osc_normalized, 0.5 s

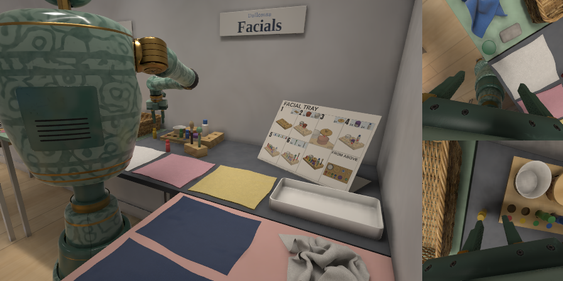R 570 -286 108, 10 -4 -99, -32 -95 1, 39. L 344 59 227, 0 0 -100, 0 -100 0, 110. Base. Camera -855 -193 448, 91 -26 -31, -27 -96 1

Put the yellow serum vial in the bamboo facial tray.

[0.088, 0.142, -0.151, -0.005, -0.007, -0.035, 0.30, 0.000, 0.000, 0.000, 0.000, 0.000, 0.000, -1.00, 0.000, 0.000, 0.000]
